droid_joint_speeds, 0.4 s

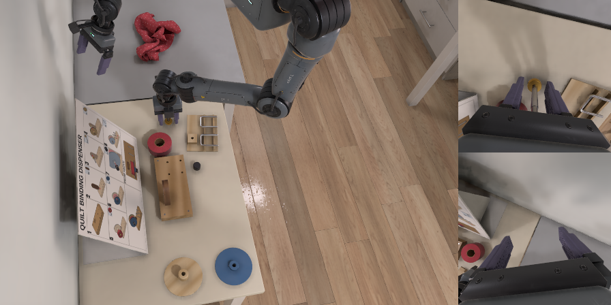R joints 79 57 -114 121 -48 -43 -51, 428 -260 232, 42 -2 -91, 19 -98 11, 94. L joints 0 -1 -53 78 2 -78 119, 267 -62 23, 0 0 -100, -92 38 0, 43. Torso joints 711. Base. Camera 651 707 1299, -34 -37 -87, -83 55 9

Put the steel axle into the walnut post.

[0.00, 0.00, 0.00, 0.00, 0.00, 0.00, 0.00, 0.00, 0.00, 0.00, 0.00, 0.00, 0.00, 0.00, 0.00, 1.00, 0.000, 0.000, 0.000, 0.000]
